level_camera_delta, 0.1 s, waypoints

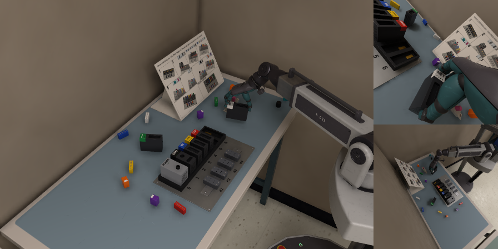R 247 1032 1335, 0 100 -2, -96 0 27, 93, tips 15 -9 122, 21 101 120, 4 96 123, -13 93 120, -28 93 103. Base. Camera 1142, 1 65 76, 100 -1 0

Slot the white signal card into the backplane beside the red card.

R491502490503499500485t502546499i499476504m500483499r500500500l500500500 B500500500
